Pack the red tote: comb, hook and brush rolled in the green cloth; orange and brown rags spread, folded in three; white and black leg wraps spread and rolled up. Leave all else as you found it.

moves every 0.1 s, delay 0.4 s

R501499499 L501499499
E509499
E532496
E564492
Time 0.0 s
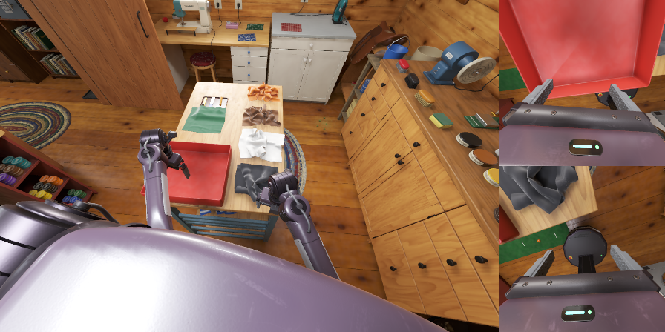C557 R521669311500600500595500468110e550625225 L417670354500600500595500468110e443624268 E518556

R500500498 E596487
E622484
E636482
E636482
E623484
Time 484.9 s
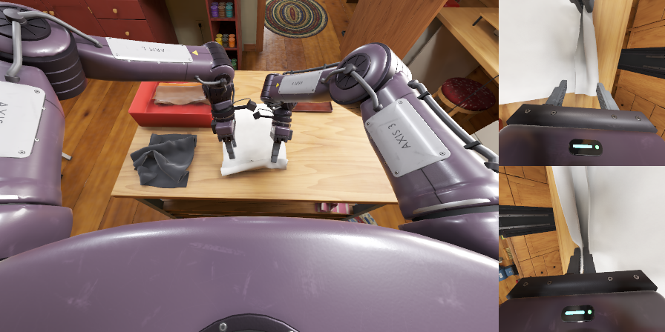C563 R520646332485570430500570571005e546552319 L484635335514594470499470405060e421539317 E500563

L501505498515500500500
L501506498514500500503
L500506497514500500500
L501505497514500500500e494495496
L500503499509500500500
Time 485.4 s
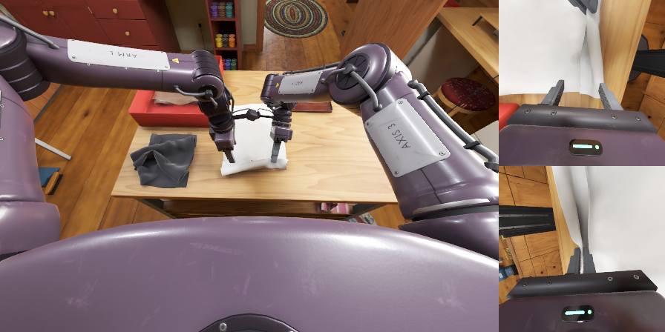C563 R520646332485570430500570571005e547552319 L484635334514599499499499400067e412537313 E500563

hold
hold
hold
L501502501
hold
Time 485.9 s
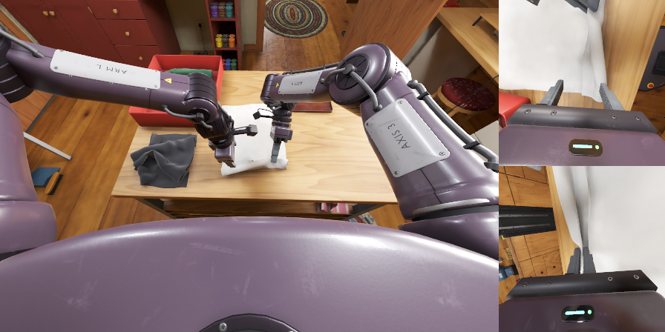C563 R520646332485570430500570571005e546552319 L484636333514597518499518402070e409536312 E500563

L502502501
hold
hold
hold
L500504494505500500497
L500505487511500500500
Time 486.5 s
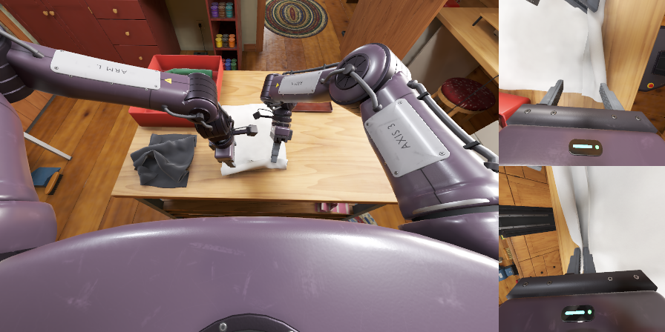C563 R520646332485570430500570571005e546552319 L484636333514597517499518402070e410536312 E500563

L500506484513500500500
L501506484513500500497
L501506485513500500500
L500505486513500500497
L500506485513500500500e526504511
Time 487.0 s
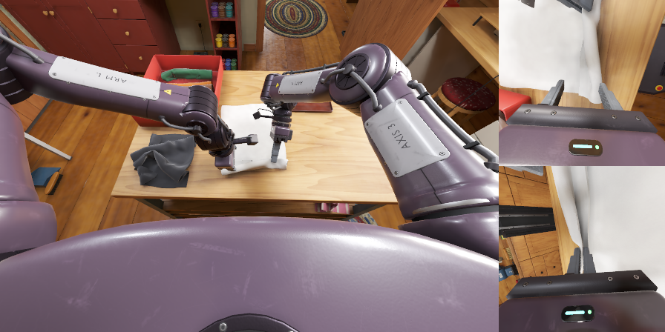C563 R520646332485570430500570571005e546552319 L484638327514593532499533406064e409537312 E500563

L500506487512500501497
L501508496507500500500
L500511505502500500497
L499513509
L499513510499500500497
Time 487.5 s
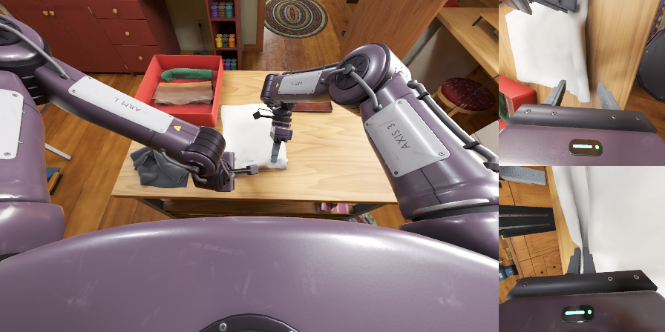C563 R520646332485570430500570571005e546552319 L484639319514584552499553415058e419540316 E500563

L499513509
L499512508500500500497
L499508506
L500505504499500500497
L500504502498500500500
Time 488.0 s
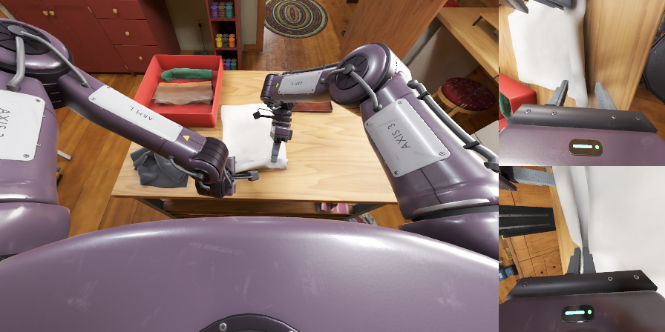C563 R520646332485570430500570571005e546552319 L484645322515583554499554416052e418543316 E500563

L500503502498500500497
L499503502
L499503502499500500497
L500504502
L500504503499500500497
